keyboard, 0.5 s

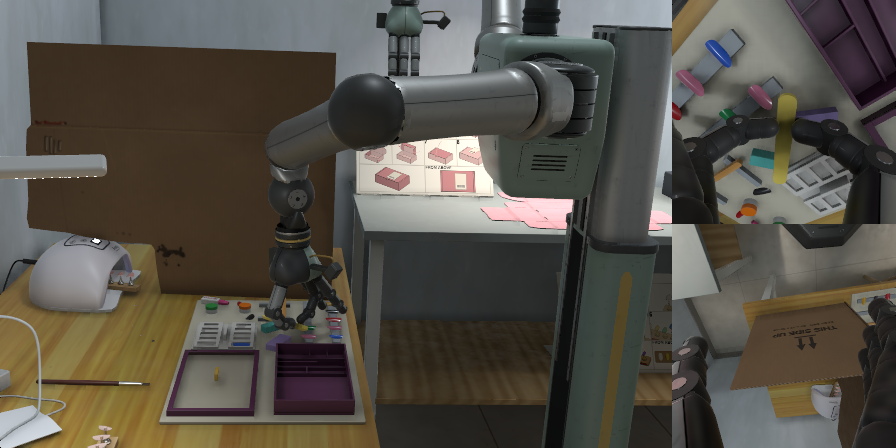R 143 132 1674, 0 100 0, -2 0 -100, 126, tips 0 -75 145, 23 74 147, 0 74 147, -23 74 147. L -51 526 1242, 6 100 1, -65 4 -76, 8, tips 0 15 129, 23 -97 134, 0 -11 130, -23 -94 137. Base. Camera 565, 1 27 96, 100 -3 0

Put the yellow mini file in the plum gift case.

L> d48 r3 s81 k2 q36 l1 x4
